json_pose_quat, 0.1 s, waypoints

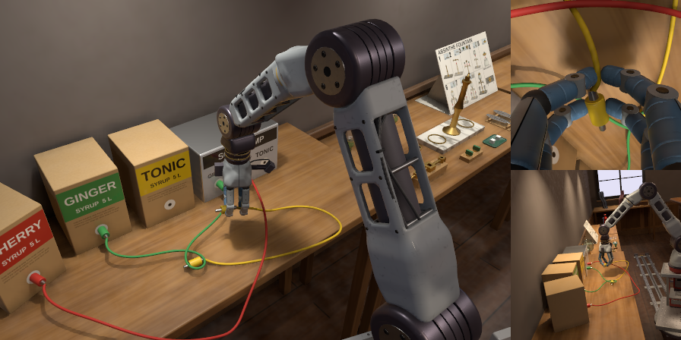R 459 -498 973, 6 -1 -100, 16 99 0, 1, tips 18 -5 146, 18 12 147, -18 15 146, -18 -15 145. Base. Camera 659 304 1682, -24 -77 -58, -95 30 0
{"arm": {"position": [0.459, -0.498, 0.973], "rotation": [0.031, 0.083, 0.996, -0.003], "gripper": 0.001, "thumb": [0.018, -0.005, 0.146], "index": [0.018, 0.012, 0.147], "middle": [-0.018, 0.015, 0.146], "ring": [-0.018, -0.015, 0.145]}, "base": [0.000, 0.000, 0.000]}

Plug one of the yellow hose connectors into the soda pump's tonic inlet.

{"arm": {"position": [0.402, -0.533, 0.989], "rotation": [0.031, 0.292, 0.956, -0.010], "gripper": 0.000, "thumb": [0.018, 0.030, 0.120], "index": [0.018, -0.036, 0.108], "middle": [-0.018, -0.032, 0.112], "ring": [-0.018, 0.029, 0.113]}, "base": [0.000, 0.000, -0.001]}
